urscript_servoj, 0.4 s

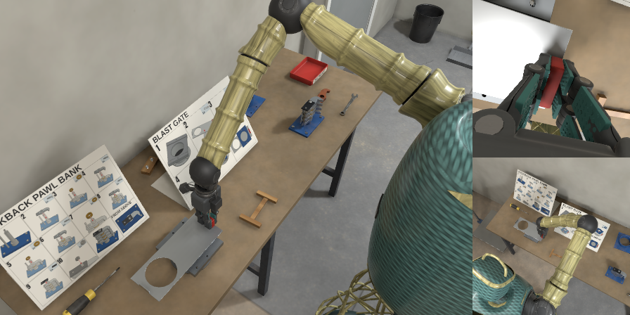R joints 109 13 44 106 -81 -45 -87, 658 29 942, 1 2 -100, -20 -98 -2, 14. Torso joints 816. Base. Camera 264 657 2028, 29 -61 -74, -90 -43 0
servoj([1.8982, 0.2303, 0.7621, 1.8480, -1.4062, -0.7773, -1.5231])
rq_move(224)
set_torso([0.816])
set_base([0.000, 0.000, 0.0000])

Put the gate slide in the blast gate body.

servoj([1.8707, 0.2526, 0.7863, 1.8194, -1.3365, -0.8044, -1.6217])
rq_move(255)
set_base([0.000, 0.000, 0.0001])
